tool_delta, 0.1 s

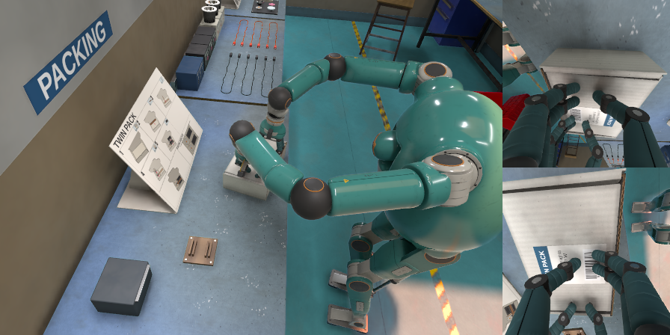R 100 810 893, -8 100 1, 94 8 -34, 15, tips 0 -16 146, 12 16 147, -12 16 147. L 48 809 800, 19 94 30, -93 7 37, 18, tips 0 18 145, 12 -17 147, -12 -17 147. Base. Camera 901, 4 70 71, 100 -5 0

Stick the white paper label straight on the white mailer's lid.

R485503503499500500503t500501500i500507502m500500499 L505502509499500500502t500502501i500501502m500500501 B500500500
